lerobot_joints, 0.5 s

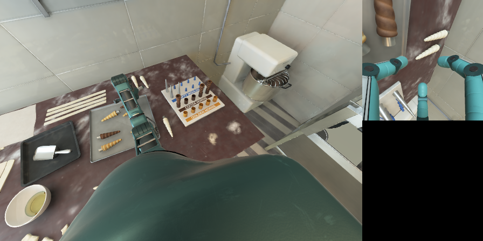R joints -1 44 72 0 -102 28, 725 -37 888, 73 -30 -61, 51 -35 78, 59, tips 0 -38 152, 33 19 152, -33 19 152. Torso joints 594. Base. Camera 89 -32 1472, 44 -24 -86, -48 -88 0
{"j1.pos": -0.8, "j2.pos": 43.6, "j3.pos": 71.5, "j4.pos": -0.4, "j5.pos": -101.9, "j6.pos": 28.1, "grip.pos": 40, "thumb_x.pos": 0.0, "thumb_y.pos": -38.0, "thumb_z.pos": 152.3, "index_x.pos": 32.8, "index_y.pos": 19.0, "index_z.pos": 152.3, "middle_x.pos": -32.5, "middle_y.pos": 18.8, "middle_z.pos": 152.5, "t1.pos": 593.6, "forward.pos": 0.0, "left.pos": 0.0, "turn_left.pos": 0.0}

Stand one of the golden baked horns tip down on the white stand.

{"j1.pos": -4.0, "j2.pos": 45.8, "j3.pos": 68.1, "j4.pos": 11.3, "j5.pos": -98.9, "j6.pos": 50.7, "grip.pos": 40, "thumb_x.pos": 0.0, "thumb_y.pos": -37.8, "thumb_z.pos": 152.3, "index_x.pos": 32.7, "index_y.pos": 18.5, "index_z.pos": 152.3, "middle_x.pos": -32.7, "middle_y.pos": 18.6, "middle_z.pos": 152.4, "t1.pos": 593.7, "forward.pos": -0.1, "left.pos": 0.0, "turn_left.pos": 0.0}
